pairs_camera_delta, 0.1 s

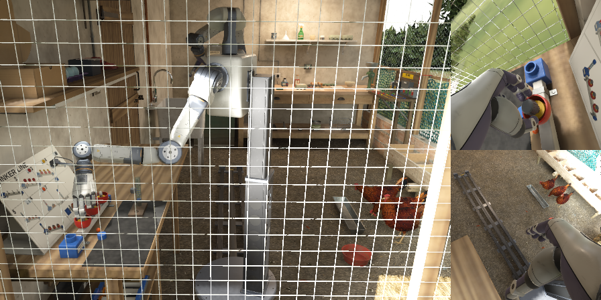R -142 -409 1982, -34 82 47, 81 1 58, 96, tips 15 -12 123, 21 106 124, 4 106 125, -13 107 122, -28 104 102. L -525 227 1305, -1 95 31, -26 -30 92, 36, tips 15 -22 124, 24 -72 125, 6 -72 126, -10 -41 66, -21 -39 60. Base. Camera 1571, 1 -95 -31

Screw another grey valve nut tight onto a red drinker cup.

R: position x=+0 y=+0 z=+0 | L: position x=+0 y=+0 z=+0 rotation rx=+0.1 ry=-23.6 rz=-8.3 grip=+1 thumb thumb_x=+0 thumb_y=+1 thumb_z=+0 index index_x=+0 index_y=-1 index_z=+0 middle middle_x=+0 middle_y=+0 middle_z=+0 ring ring_x=+0 ring_y=+0 ring_z=+0 little little_x=+0 little_y=+0 little_z=+0 | base forward=+0 left=+0 turn_left=+0.0
